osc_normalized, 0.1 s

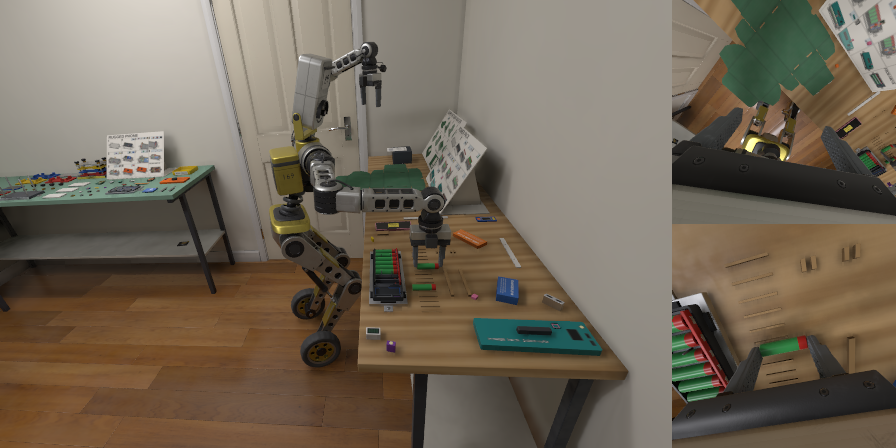R 270 -625 25, -1 0 -100, 94 -35 -1, 64. L 358 80 408, 0 0 -100, 21 -98 0, 110. Base. Camera -164 -1367 612, 18 87 -46, 96 -25 -9

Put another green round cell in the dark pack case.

[0.000, 0.000, 0.082, 0.000, 0.000, 0.000, 0.02, 0.000, 0.000, 0.000, 0.000, 0.000, 0.000, -1.00, 0.000, 0.000, 0.000]
